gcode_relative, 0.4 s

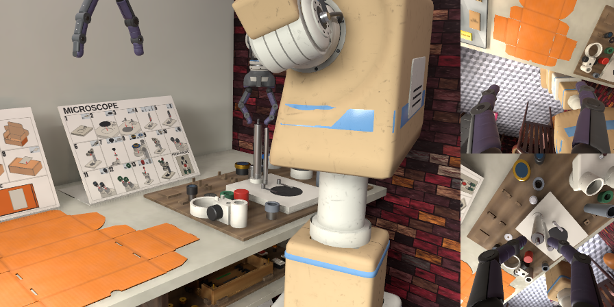R 351 -331 224, 0 0 -100, -92 -38 0, 34, tips 0 -26 146, 0 25 147. L 350 289 439, 0 0 -100, 0 -100 0, 126, tips 0 75 146, 0 -74 147. Base. Camera -214 899 452, 46 -86 -24, -88 -47 1

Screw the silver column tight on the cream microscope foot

T1 G91 G1 X-0.1 Y-0.4 Z0.5 A-0.1 B0.2 C46.3 S33.5
